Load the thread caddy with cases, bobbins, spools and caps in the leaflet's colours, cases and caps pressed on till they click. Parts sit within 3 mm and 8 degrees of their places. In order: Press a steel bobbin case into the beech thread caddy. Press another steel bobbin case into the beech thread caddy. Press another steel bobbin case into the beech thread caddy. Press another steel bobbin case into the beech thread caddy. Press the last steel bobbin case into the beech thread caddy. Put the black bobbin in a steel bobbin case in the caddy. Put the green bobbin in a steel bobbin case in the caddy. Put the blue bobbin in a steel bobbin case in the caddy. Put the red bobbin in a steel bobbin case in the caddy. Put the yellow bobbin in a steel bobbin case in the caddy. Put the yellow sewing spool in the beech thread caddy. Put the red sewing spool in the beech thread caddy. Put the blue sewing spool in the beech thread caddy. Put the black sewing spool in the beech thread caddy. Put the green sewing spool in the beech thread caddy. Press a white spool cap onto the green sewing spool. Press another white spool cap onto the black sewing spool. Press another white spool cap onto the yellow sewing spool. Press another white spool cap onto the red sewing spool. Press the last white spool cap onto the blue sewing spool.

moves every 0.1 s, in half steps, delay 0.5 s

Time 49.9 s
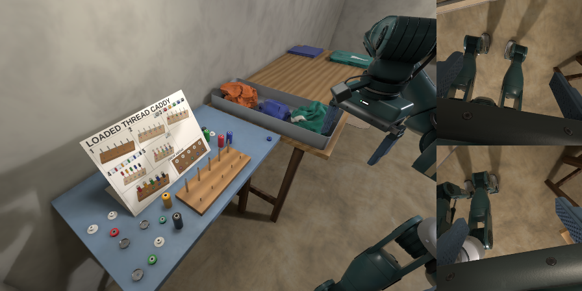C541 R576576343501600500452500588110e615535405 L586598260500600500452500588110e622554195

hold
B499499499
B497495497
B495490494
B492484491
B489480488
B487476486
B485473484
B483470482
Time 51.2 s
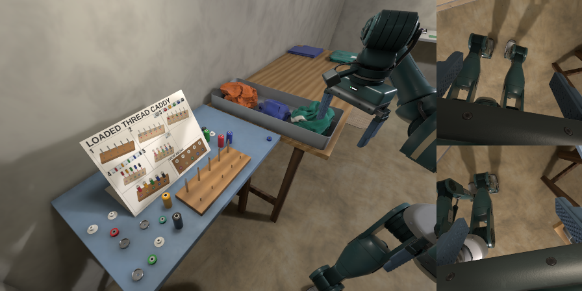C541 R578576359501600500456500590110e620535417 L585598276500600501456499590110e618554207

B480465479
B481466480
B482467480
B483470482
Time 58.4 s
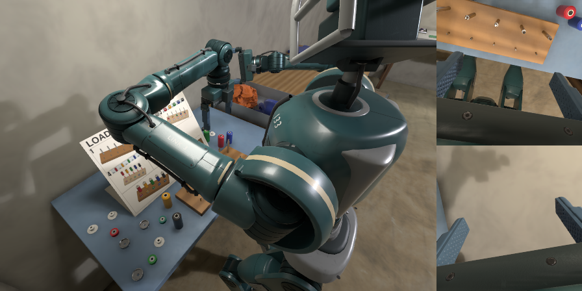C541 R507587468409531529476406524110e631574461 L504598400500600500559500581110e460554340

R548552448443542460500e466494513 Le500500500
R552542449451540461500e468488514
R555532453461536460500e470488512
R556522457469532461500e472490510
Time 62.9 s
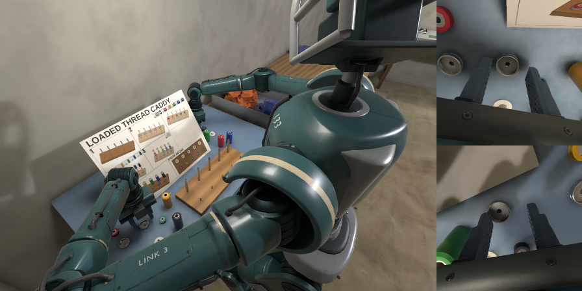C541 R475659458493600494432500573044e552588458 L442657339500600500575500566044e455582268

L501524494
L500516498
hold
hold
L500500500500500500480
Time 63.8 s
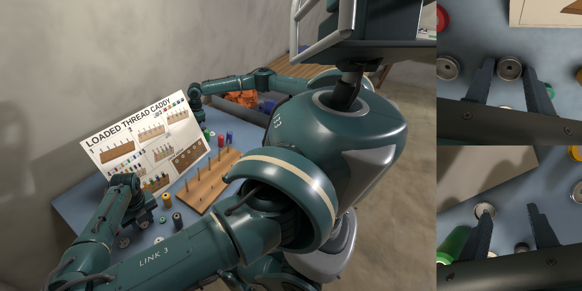C541 R474659458493600494432500573044e552588458 L442662338500600500575500566037e455583268

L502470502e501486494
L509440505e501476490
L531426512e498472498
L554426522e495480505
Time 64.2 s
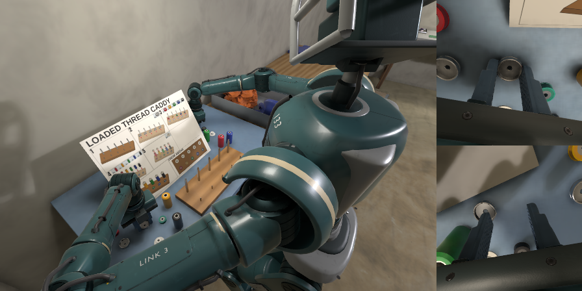C541 R475659458493600494432500573044e552588458 L442662338500600500575500566029e455583268

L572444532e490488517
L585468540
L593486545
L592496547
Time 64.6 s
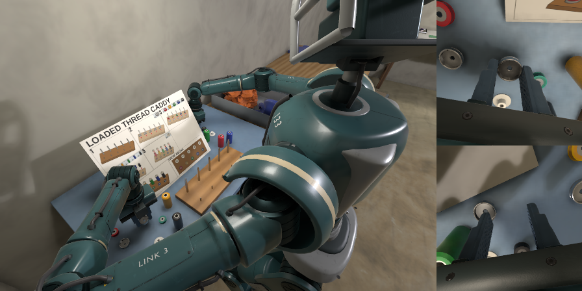C541 R474659458493600494432500573044e552588458 L444653339500600500575500566029e456580267

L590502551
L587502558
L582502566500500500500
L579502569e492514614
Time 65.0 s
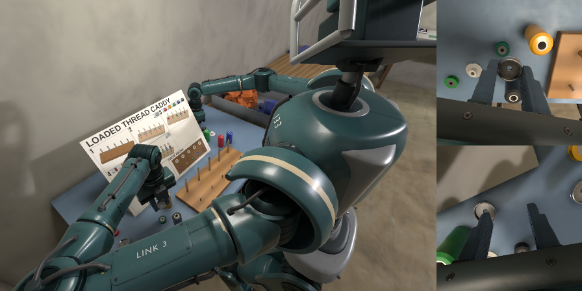C541 R475659458493600494432500573044e552588458 L463642348500600500575500566029e452578274

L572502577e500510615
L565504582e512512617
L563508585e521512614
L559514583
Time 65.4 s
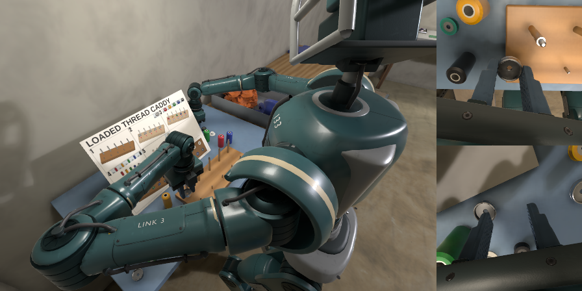C541 R474659458493600494432500573044e552588458 L480642359500600500575500566029e449581288

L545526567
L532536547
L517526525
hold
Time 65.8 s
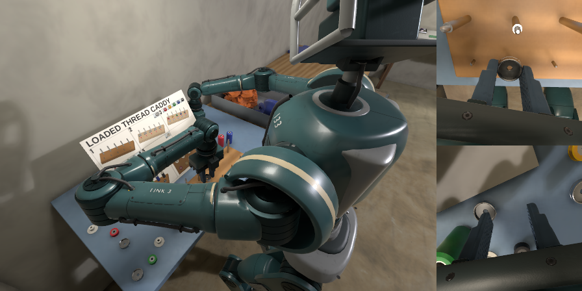C541 R474659458493600494432500573044e552588458 L496643376500600499575501566029e449584314

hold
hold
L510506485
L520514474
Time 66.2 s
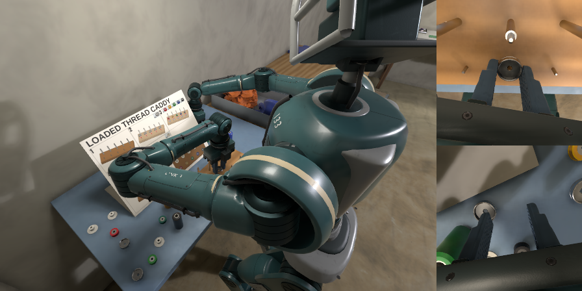C541 R475659458493600494432500573044e552588458 L505649389500600499575500566029e455588332

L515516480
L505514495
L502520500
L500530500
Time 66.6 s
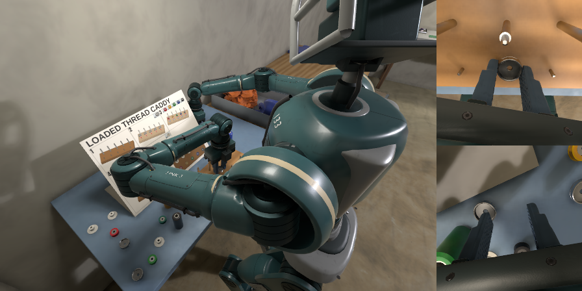C541 R474659458493600494432500573044e552588458 L506650389500600500575500566029e456589333

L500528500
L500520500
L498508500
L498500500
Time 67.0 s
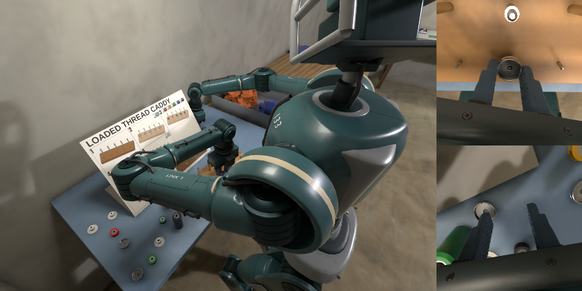C541 R475659458493600494432500573044e552588458 L508653385500600500575500566029e456591332

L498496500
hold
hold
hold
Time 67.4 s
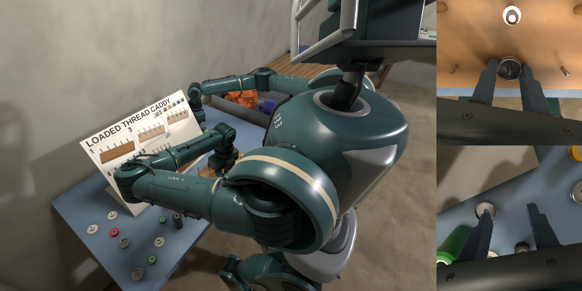C541 R475659457492600494432500573044e552588458 L509656385500600500575500566029e456593332

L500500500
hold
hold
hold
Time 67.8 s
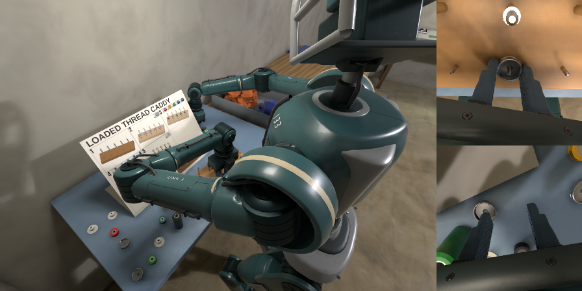C541 R475659458493600494432500573044e552588458 L509656385500600500575500566029e456593332

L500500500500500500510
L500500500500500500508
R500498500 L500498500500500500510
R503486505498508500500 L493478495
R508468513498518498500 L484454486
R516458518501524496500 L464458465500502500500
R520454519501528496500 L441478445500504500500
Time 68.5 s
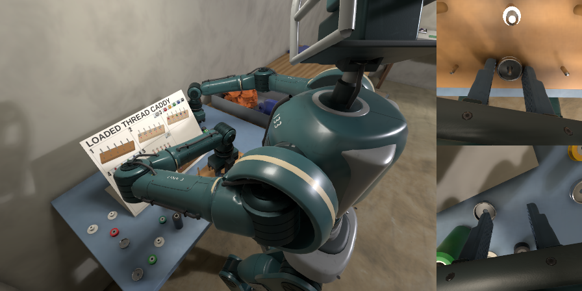C541 R474659458493600494432500573044e552588458 L509656385500600500575500566038e456593332

R529458512501530496500 L426492433500504500500
R538464501500530498500 L423500431500504500500
R545472492500528498500 L424504433498504500500e485480391
R548474488501530496500 L425506431498504500500e494476394
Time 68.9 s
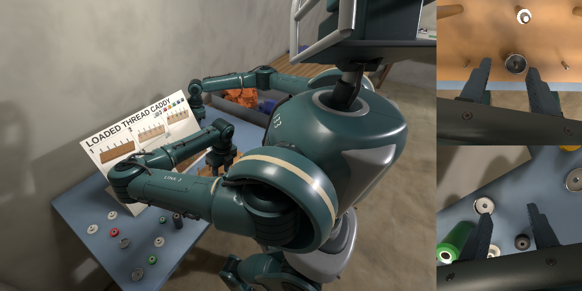C541 R476654459493600494439501579044e553586459 L506650383500600500575500566045e455590330

R547478482499530496500 L424508433500504500500
R549482481499530496500 L422508433500504500500
R549484479499528496500e537486513 L422510433498506500500
R549486479501528496500e535486511 L422510435
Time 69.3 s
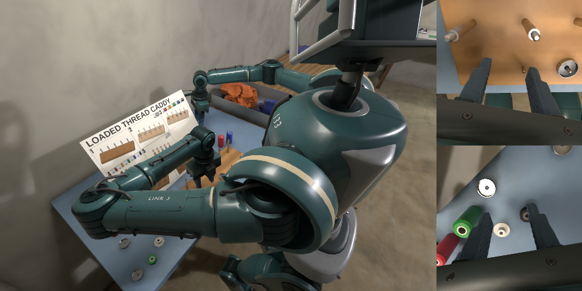C541 R483646461494600496458501591044e560582463 L490648369500600501577499563045e449587309

R548486476501530496500e539486511 L420510436500504500500
R550488477499530496500e537492509 L420510436500504502500e528490429
R550486477499530496500 L420510438500504502500e526484445
R548486476499530496500 L417510440500504500500e524486455
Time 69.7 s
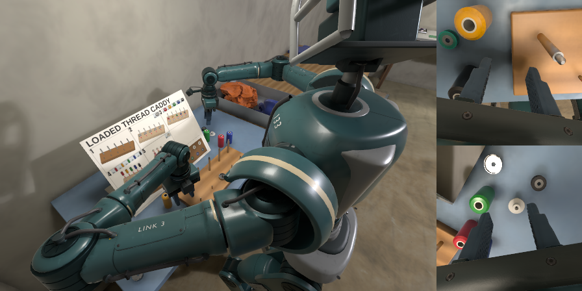C541 R493641457495600498480501598044e570580467 L473650354500600500579499561045e449582286

R548490476499528496500 L419514442500504500500
R548490476501530496500 L417516444500504502500
R547494478501528496500 L426518451500504502500
R543498480501526496500 L441520460500504500500
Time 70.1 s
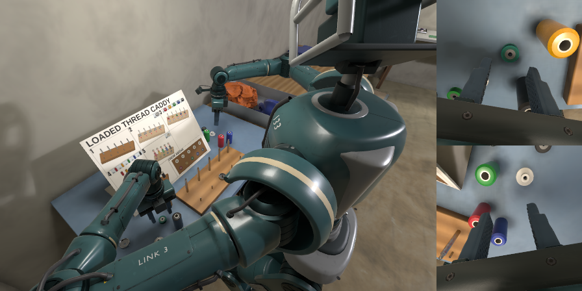C541 R504638452497600499502501600044e578577470 L455652340500600500581500558045e455580268

R526502487498516498500 L465514477
R509502495 L487506492
hold
hold
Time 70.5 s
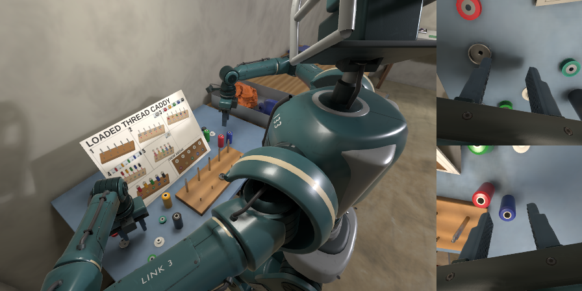C541 R516635446499600500527500596044e588576471 L436656326500600500583500555045e460578259

hold
hold
R495488507500484502500
R488476514497470504500
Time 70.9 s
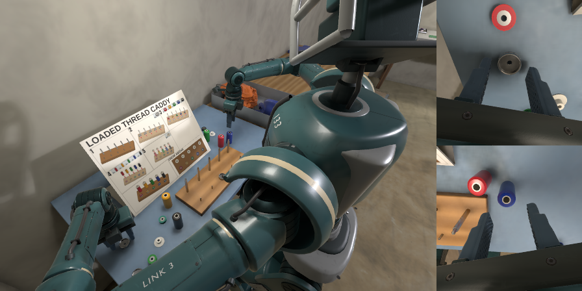C541 R519635445500600500534500594044e590576471 L431658323500600500584500554045e461579258

R483474518497464504500
R481482520497462504500
R479496521497462504500
R479508521497464504500
R479518517497464504500
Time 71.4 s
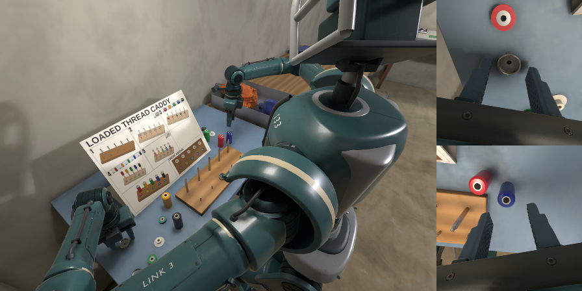C541 R518633446499600499523502597044e590575471 L431658323500600500584500554045e461579258

R482524516497464506500e488506498
R480524513497464506500e490506499
R478522513497464504500e484508498
R476522513497464504500e480510497
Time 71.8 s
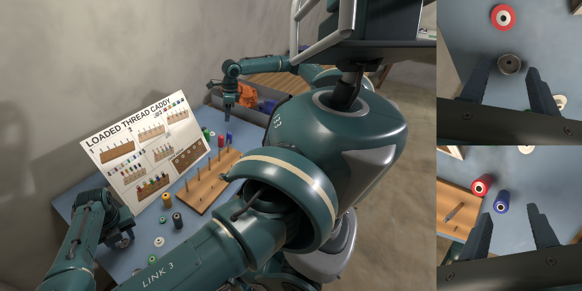C541 R514631450497600496498504600044e589575471 L431658323500600500584500554045e461579258

R474520513497464504500e482510498
R474518513497464504500e478508497
R474516513497464504500
R472514512497464506500
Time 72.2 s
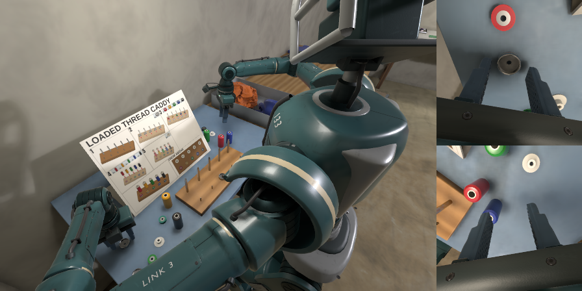C541 R509637454496600492467507594044e586577471 L431658323500600500584500554045e460578258

R472514512497464506500
R472516512497464504500
R470514512497464504500
R470514510497464506500
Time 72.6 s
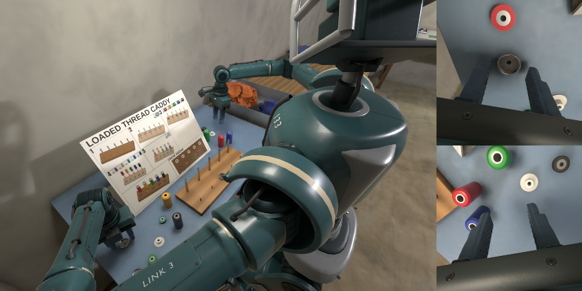C541 R504641457497599488443508582044e580579470 L431658323500600500584500554045e461579258

R471514508497464506500
R471516506497464504500
R471516504497464504500
R472518500497464506500
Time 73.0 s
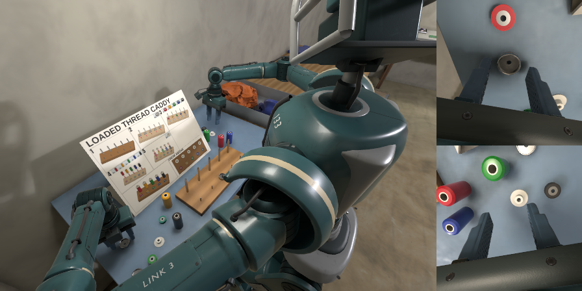C541 R497644459498599484422508562044e574581468 L431658323500600500584500554045e461579258

R472520496497464506500e460504484
R473520492499464504500
R473518490499462504500
R476520487497464504500
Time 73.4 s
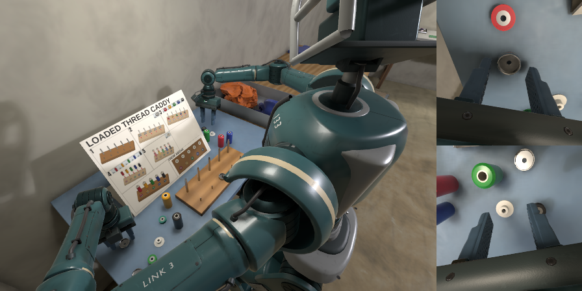C541 R492647461500598481409508542044e568583466 L431658323500600500584500554045e461579258

R478520483497464506500
R481520479497464506500
R483520477497464504500
R483520475497464504500
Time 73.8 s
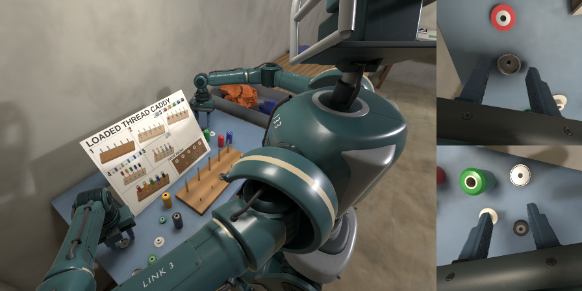C541 R485652459503598479401505511044e557585461 L431658323500600500584500554045e461579258

R485518476497466504500
R492510485497478504500
hold
hold
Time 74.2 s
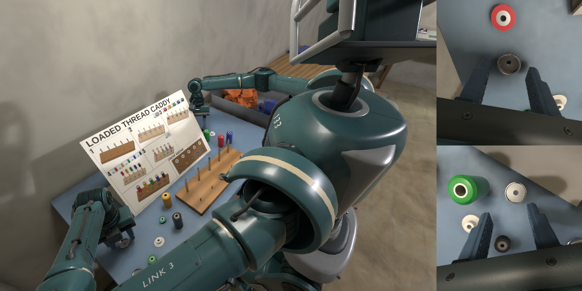C541 R481656455506597477401502483044e551588457 L431658323500600500584500554045e461579258

hold
R500510498
R503518496502502500493
R503520496
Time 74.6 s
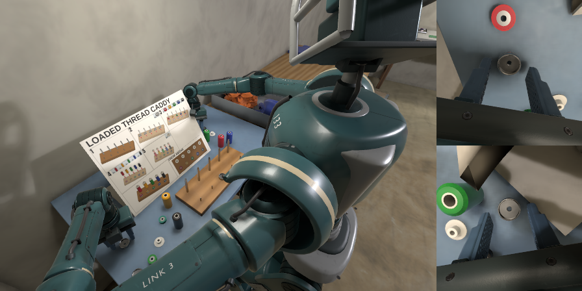C541 R479658452508597476406500467044e547590454 L431658323500600500584500554045e461579258

R500514500500500500500
R500508502
hold
R500500500
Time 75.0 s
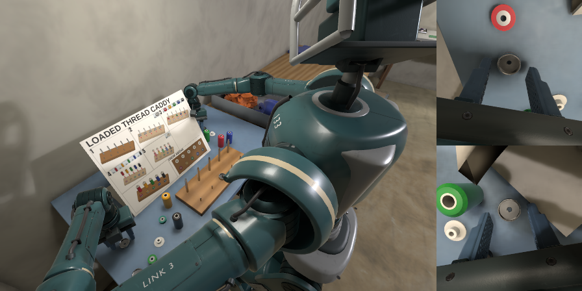C541 R479660451508597476405500467044e547590454 L431658323500600500584500554045e461579258

R500500500500500500479
hold
hold
hold
